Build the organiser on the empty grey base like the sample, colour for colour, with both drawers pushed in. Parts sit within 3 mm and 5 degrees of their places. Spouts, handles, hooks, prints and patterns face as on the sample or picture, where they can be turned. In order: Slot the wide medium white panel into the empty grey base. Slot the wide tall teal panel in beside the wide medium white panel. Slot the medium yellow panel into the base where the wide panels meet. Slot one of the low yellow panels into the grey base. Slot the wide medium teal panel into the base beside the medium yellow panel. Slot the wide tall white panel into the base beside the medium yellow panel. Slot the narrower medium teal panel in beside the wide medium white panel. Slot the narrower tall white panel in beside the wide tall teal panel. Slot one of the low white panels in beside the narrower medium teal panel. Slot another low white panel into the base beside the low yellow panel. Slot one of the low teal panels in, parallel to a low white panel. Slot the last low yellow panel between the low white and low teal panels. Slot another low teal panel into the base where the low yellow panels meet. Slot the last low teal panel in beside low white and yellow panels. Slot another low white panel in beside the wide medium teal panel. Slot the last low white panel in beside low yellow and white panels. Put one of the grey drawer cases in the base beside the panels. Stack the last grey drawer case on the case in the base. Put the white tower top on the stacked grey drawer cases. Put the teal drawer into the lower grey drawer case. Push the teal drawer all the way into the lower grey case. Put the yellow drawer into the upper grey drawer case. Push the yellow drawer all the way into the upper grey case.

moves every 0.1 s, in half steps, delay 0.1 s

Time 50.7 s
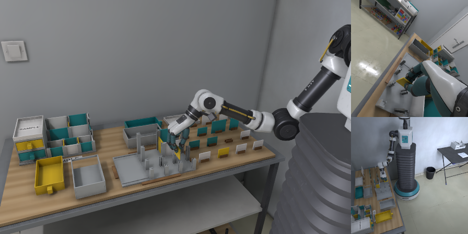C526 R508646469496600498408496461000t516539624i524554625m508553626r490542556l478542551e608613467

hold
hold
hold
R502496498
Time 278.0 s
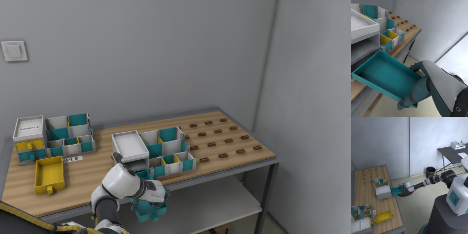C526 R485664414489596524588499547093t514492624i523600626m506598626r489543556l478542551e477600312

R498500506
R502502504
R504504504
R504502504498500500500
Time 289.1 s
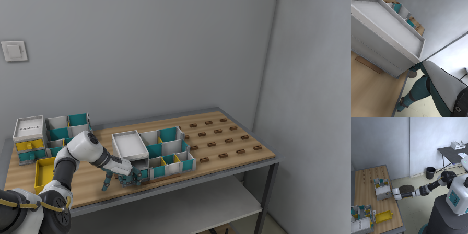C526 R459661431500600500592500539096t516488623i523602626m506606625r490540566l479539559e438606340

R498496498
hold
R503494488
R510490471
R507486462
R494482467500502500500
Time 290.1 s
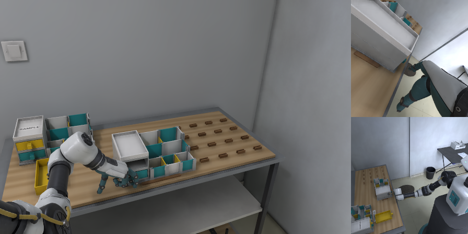C526 R455659425500600500593500537096t516488623i523602626m506607625r490540566l479539559e439610334

R400480519500512500500
R407466533500512500500
R425458539500508500500
R447462534500506500500
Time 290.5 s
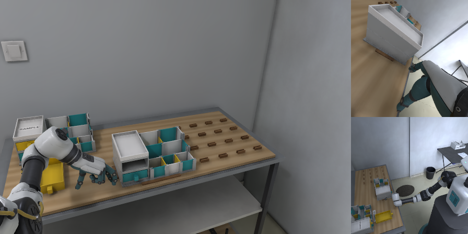C526 R436656427500600500595500530096t516488623i523602626m506606625r490540566l479539559e423608339

R468474520
R485486507
hold
R500496498
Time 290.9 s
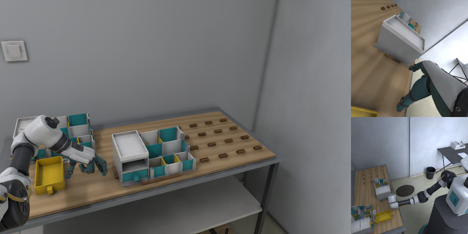C526 R428651433500600500596500527096t516488623i523602626m506607625r490540566l479539559e416604345

hold
B500500501
R500496498 B500500511
B500499529
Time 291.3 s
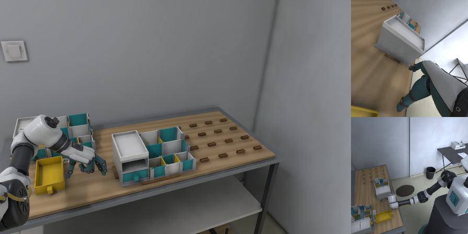C526 R428651433500600500596500528096t516488623i523602625m506607625r490540566l479539559e416604345

B499498545
B499498552
B499498548
B500499534
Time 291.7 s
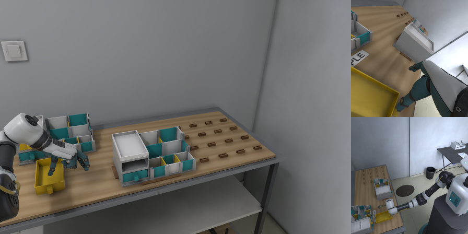C526 R409651437500600500592500540096t516488623i524602625m506607625r490540566l479539559e409604349

hold
hold
hold
hold
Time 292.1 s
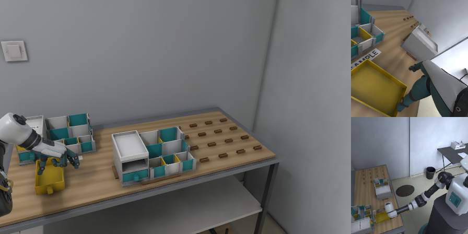C526 R402651438500600500590500543096t516488623i524602625m506607625r490540566l479539559e405604350

hold
hold
hold
R482504499500502500500
R464510499500504500500
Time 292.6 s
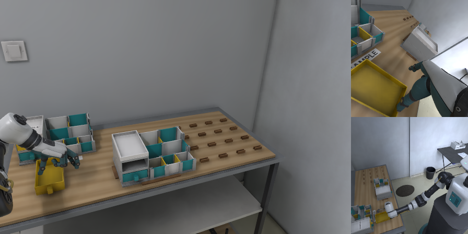C526 R402651438500600500590500543096t516488623i524602625m506607625r490540566l479539559e405604350

R450516498500504500500
R452516498500506500500
R466518497
R480518497
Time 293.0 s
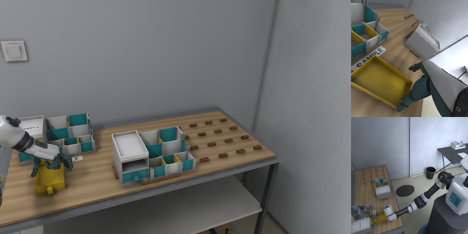C526 R394654438500600500591500541096t516488623i524602625m506607625r490540566l479539559e398600352

R494512496
hold
hold
hold
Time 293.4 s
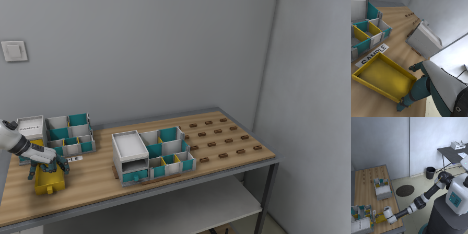C526 R392657438500600500592500540096t516488623i524602625m506607625r490540566l479539559e396599352

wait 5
R498510498500502498500
R498524498t499508502i500497500m500495500
R496532498i500497500
R498526498i500498500
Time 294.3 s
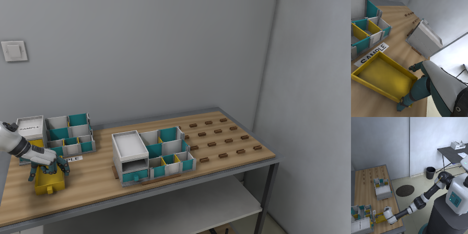C526 R392660438501600500592499539096t515489623i523601626m506606625r490540566l479539559e395598353

R498518496t500501501i500504499m500495500
hold
Rm500495500
Rt500506502i500499501m500499500
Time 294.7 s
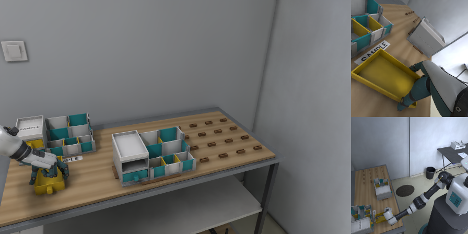C526 R392663438501600500592499539096t514489623i523603625m506600625r490540566l479539559e395597354

Rt501514503i500494502m500495500r500501498l500500498
Rt501522504i500490502m500491500r500500497
Rt501524504i500490502m500489500r500500497l501500497
Rr500500497
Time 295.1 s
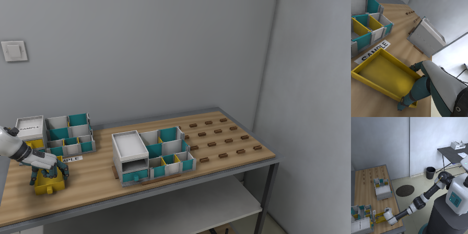C526 R392663438500600500592499539095t514491624i523602625m506599625r490540565l479539558e395597354

Ri500491502m500488500r500500497l501501497
Rt500520503r500500497
Rr500500497l500500498
R500492496r500501497l500500498
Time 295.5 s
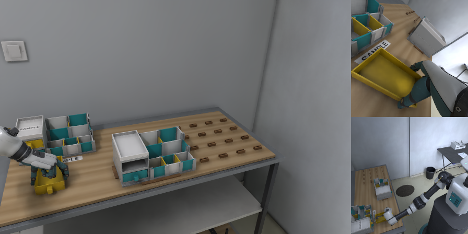C526 R392663438501600500592499539092t515493624i524601625m506599625r490540561l479540555e395597354

R500474496
R502460496502498500500
R506454496r500501498l500501498
R521464492502496502500
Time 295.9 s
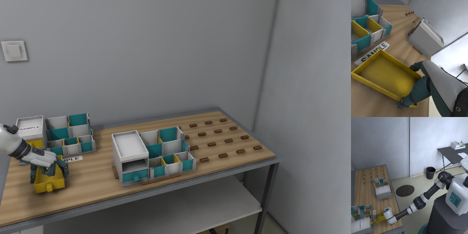C526 R392660438501600500592499539092t515493625i524601626m506599625r490541558l479540553e395599353

R539472487504494502500
R564482477506492502500r499501499l500501499
R582486470508490505500
R589486462508488505500
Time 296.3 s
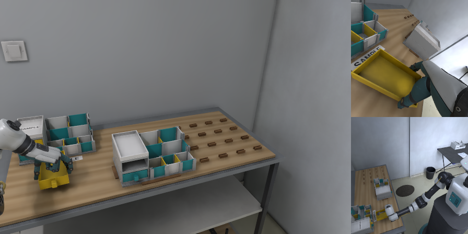C526 R399655436499600503590500543092t515493625i524601626m506599625r490542557l478541551e403605348

R585482460508488505500
R567478463508490503500
R544478471506494502500
R524484480502496500500
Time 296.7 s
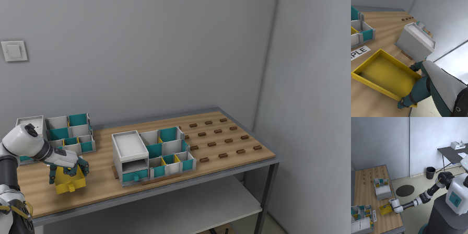C526 R415652430496600507587500549092t514493625i524601626m506599625r490542556l478542551e422613338

R509490489
hold
hold
hold
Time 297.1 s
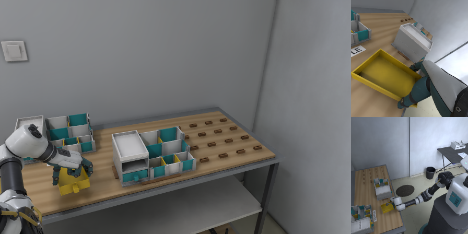C526 R418651427496600508586500551092t514493625i524601626m506599625r490542556l478542551e427614335

Rt501519503i499491502r500501499
B500500499
B501500489
B501501471
B502501454
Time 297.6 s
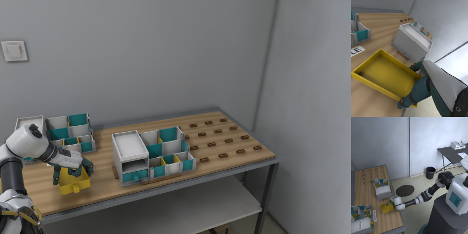C526 R419651427496600508587500550092t515493625i524601626m506599625r490543556l478542550e427614335

B503502447
B503501451
B502501465
R498496500t500518503m500488501 B500500484
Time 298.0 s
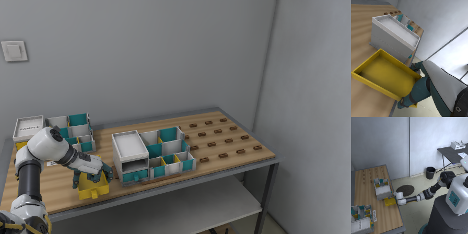C526 R439651421497600508593500538092t515493625i524601626m506599625r490543556l478542550e434614329

hold
hold
hold
R500494496
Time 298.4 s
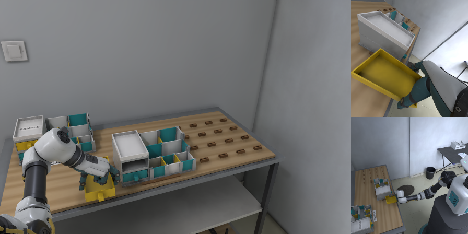C526 R443651420497600509594500535092t515492624i524601626m506599626r490543556l478542550e435613328

R509484485
R520472467502498500500
R530468448502496502500
R533470432504494502500
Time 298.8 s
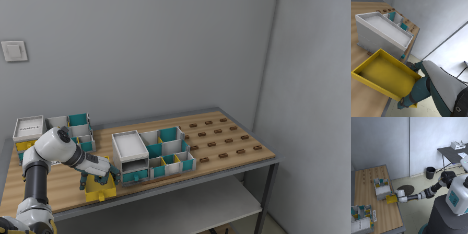C526 R445649418497600509594500535092t515492624i524600626m506599626r490543556l478542550e438614326

R534486426504494502500
R533500428504494502500
R543512439504492502500
R556512454506492502500
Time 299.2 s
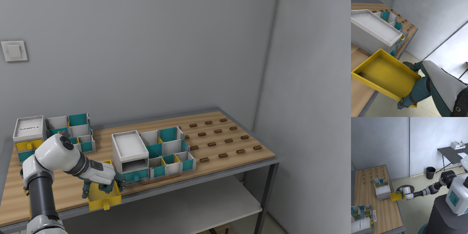C526 R451646405495599511592500539092t515492624i524600626m506599626r490543556l478542550e453613313

R572510469506492502500
R583506488506494502500
R592504509504494502500
R594502529504494502500
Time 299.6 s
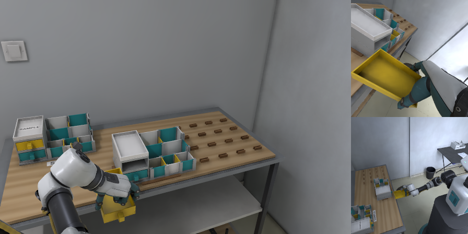C526 R465649398493599515590500544092t515492624i524600626m506599626r490543556l478542550e476602305

R591502545
R579502550502496500500
R557502544t499518503
R536502533
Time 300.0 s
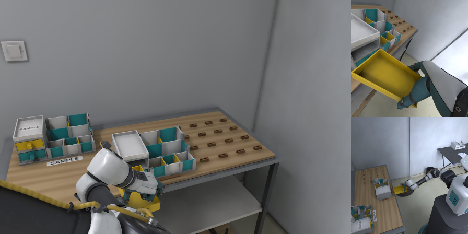C526 R482650405491598516588501547092t515492624i524600626m506599626r490543556l478542550e490585310

R515500517502500500500
hold
hold
hold
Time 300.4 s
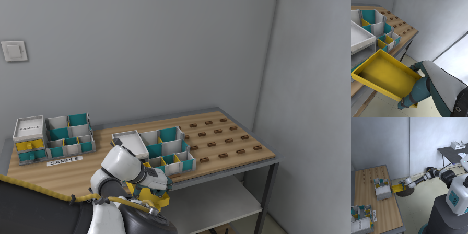C526 R487651410491598517588500547092t514492624i524600626m506599626r490543556l478542550e490585313

R495500508504502498500
R491502517508504501500
R488502521
R489498519
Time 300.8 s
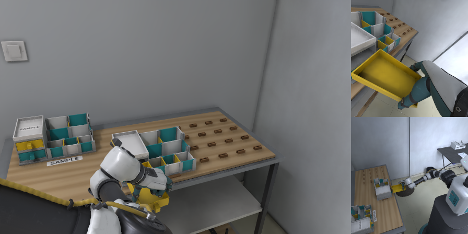C526 R487651411491598519589499546092t514492624i524600626m506599626r490543556l478542550e488588313

R491496515t501517503i499491502
R493498512
R495498510
R498500506
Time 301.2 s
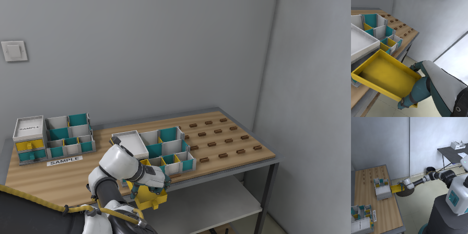C526 R485651415491598520589499546092t514492624i523600626m506599626r490543556l478542550e484592314

R502502504
R504504504
R502502504500500498500
R500496502498502498500
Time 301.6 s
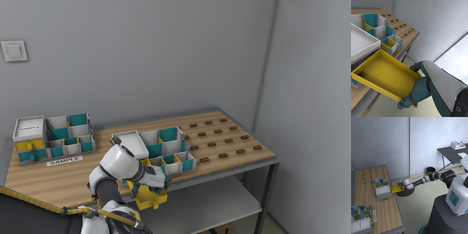C526 R485653416491598520589499546092t514492624i523600626m506599626r490543556l478542550e483593315

R494488502492506495500
R490480503488508493500
R483476507485508491500
R483474507483508491500t503518503
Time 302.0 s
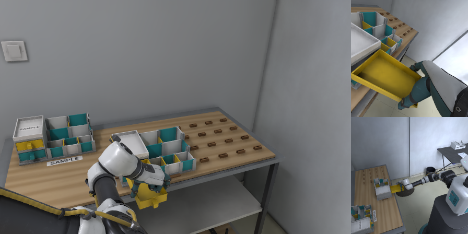C526 R485651416494598516590499543092t513492624i523600626m506599626r490543556l478542550e480595317

R483476507482508493500
R485476507484508493500
R488484503
hold
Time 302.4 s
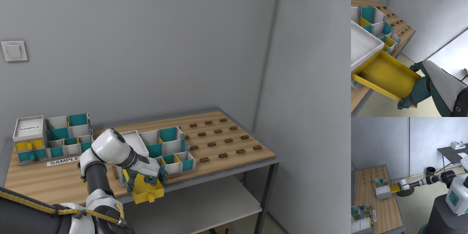C526 R483647417500600505592498539092t514492624i523600626m506598626r490543556l478542550e472599324

R498496498500502500500
hold
hold
R491496515
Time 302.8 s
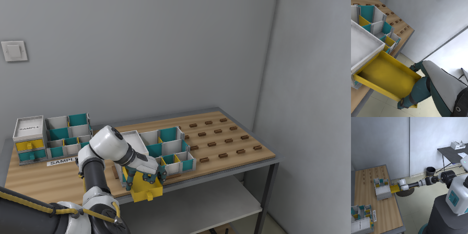C526 R482647417500600504593498538092t515492624i523600626m506598626r490543556l478542550e471600325

R484496533
R476496546
R476496548
R474496550
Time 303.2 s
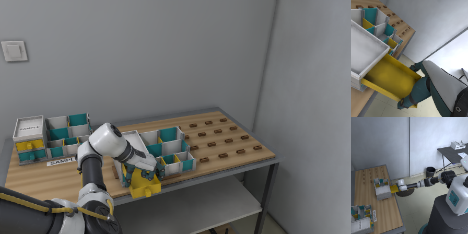C526 R480647422500600504593498538092t515492624i523600626m506598626r490543556l478542550e465602330

R476496550
R476496550
R476494548
R479494541
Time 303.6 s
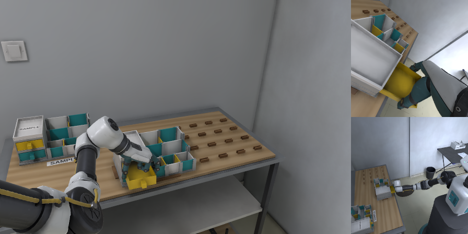C526 R475647433500600504593498538092t515492624i523600626m506598626r490543556l478542550e454602340

R484494533t499518503
R489496517
hold
hold
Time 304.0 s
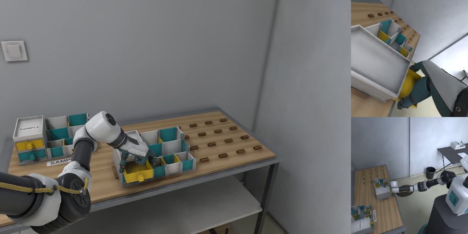C526 R472647440500600504593498538092t515492624i523600626m506598626r490543556l478542550e446600346

hold
hold
Rt500513503i499493502m500492501
Rt500504501i500498501m500497500
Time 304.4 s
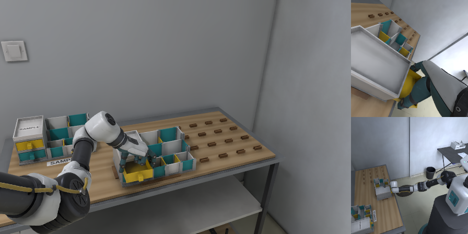C526 R472647440500600504593498538092t514492624i523600626m506598626r490543556l478542550e446600346

Rt500499500i500501500m500501500
Rt500498500i500501500m500503500
Rt500497499i500502499m500505500
hold
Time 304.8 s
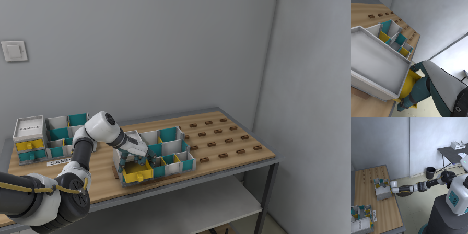C526 R472647440500600504593498538096t514488623i523603625m506601626r490543556l478542550e446600346

hold
Ri500503499
hold
R496490496
R499484492i500503499
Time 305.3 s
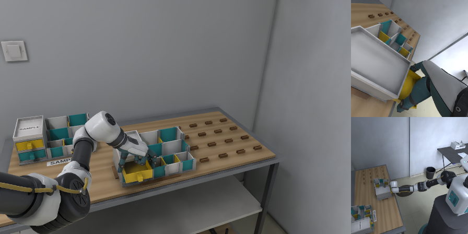C526 R472647439500600504593498538096t514487623i523603625m506604626r490543556l478542550e446600346

R503482480498498500500i500502499
R513488463m500502500r500499502l500499501
R524494442t500501500r500498504l500499503
R531496428498498500500
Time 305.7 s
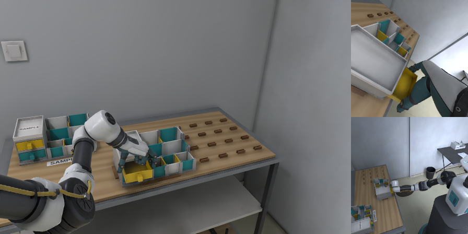C526 R473644435500600503592498538096t514487623i523602626m506605626r490542557l478541551e450601344

R530496426496498500500
R521496431t501500500m500501499r500500502l500500502
R502500444496500500500l501498503
R483506457r500500502l501498504
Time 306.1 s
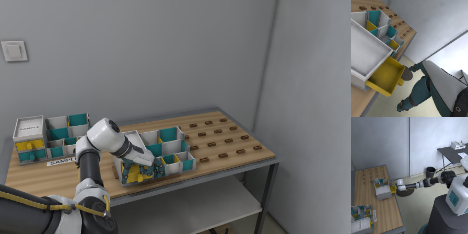C526 R479645422501600501592499539096t515488623i523601626m506606626r490541560l478541554e464602331

R460512467i501505498r500500502
R444514472r500500502
R446512476r500500502l501500502
R459508483r500500502
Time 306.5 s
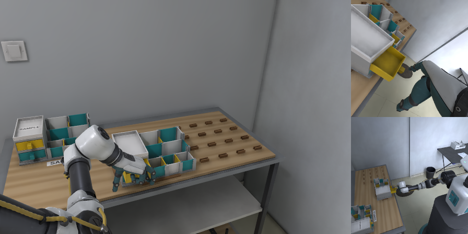C526 R471647415501600501592499539096t515488623i523601626m506606625r490541563l478539558e463605325

R479504490r500500502
Rr500500502
hold
Rr500499501
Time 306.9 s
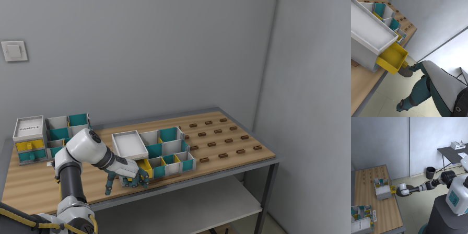C526 R467648413501600500592499539096t515488623i523602626m506606625r490541565l479539559e459607324

hold
hold
R489496517500498502500
R479498537
R472498556
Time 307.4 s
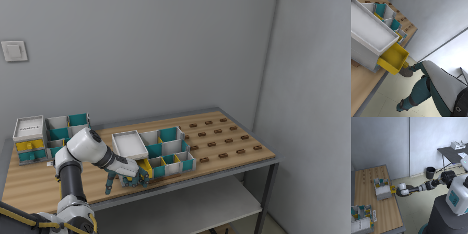C526 R466648415500600500592500540096t515488623i523602626m506606625r490540566l479539559e459607324

R469498562
R471496560
R474496552i501505498
R481498537
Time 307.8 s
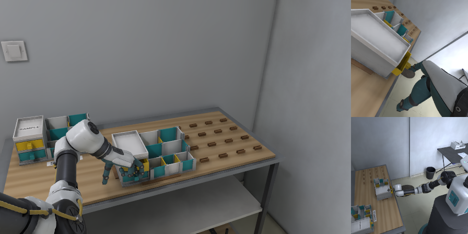C526 R461649427500600500592501540096t515488623i523602626m506606625r490540566l479539559e448607335

R488496525
R495496510i500504499
hold
Ri500504498
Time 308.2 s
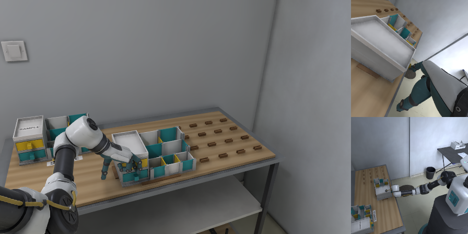C526 R459649432500600500592500540096t515488623i523604625m506606625r490540566l479539559e442606340

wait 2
Ri501501500
Ri501501500
Ri501500500
R503494486
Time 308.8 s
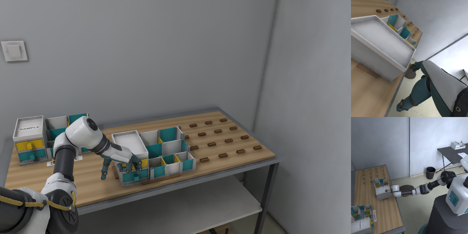C526 R459649431500600500592500540096t515488623i524607624m506606625r490540566l479539559e442606340

R513488465
R524478442
R532466424i500499501
R534460414
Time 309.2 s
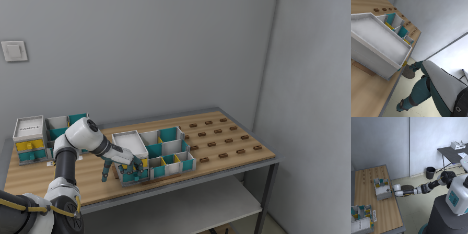C526 R462647426500600500592500540096t515488623i524607624m506606625r490540566l479539559e448607335

R535458412
R530460422
R522468442
R513480463
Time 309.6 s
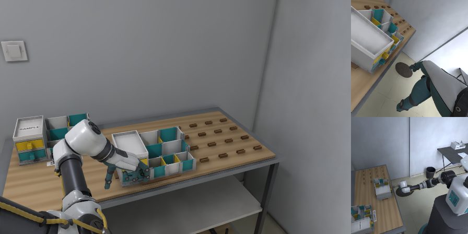C526 R468640410500600501592500540096t515488623i524606624m506606625r490540566l479539559e467604322

R505490484
hold
hold
hold
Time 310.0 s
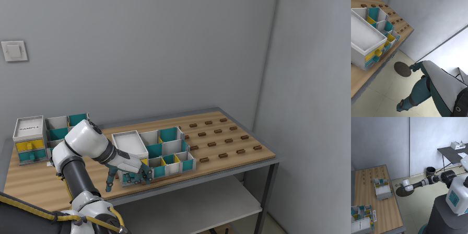C526 R470638406500600500592500540096t515488623i524606624m506606625r490540566l479539559e474599319

hold
hold
hold
hold
